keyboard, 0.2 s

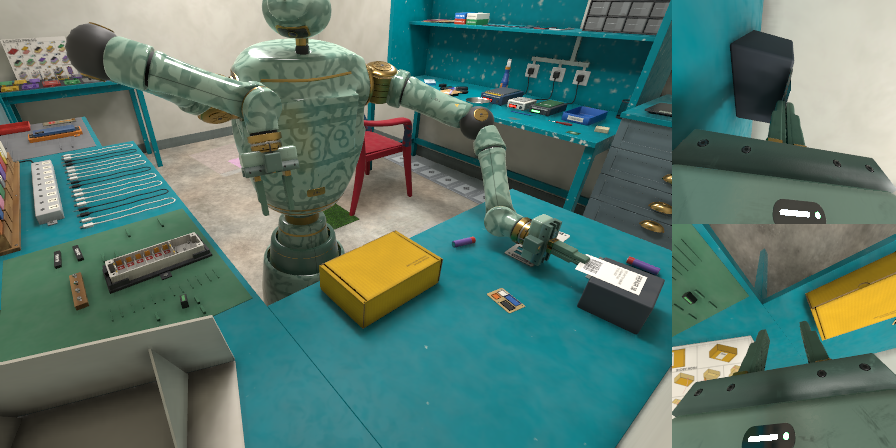R -125 382 680, 15 94 -30, 92 -1 40, 44. L 540 502 648, 54 -1 -84, 0 -100 0, 0. Base. Camera 578, 0 53 85, 100 1 0

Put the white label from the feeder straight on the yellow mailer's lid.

L> a1 r15
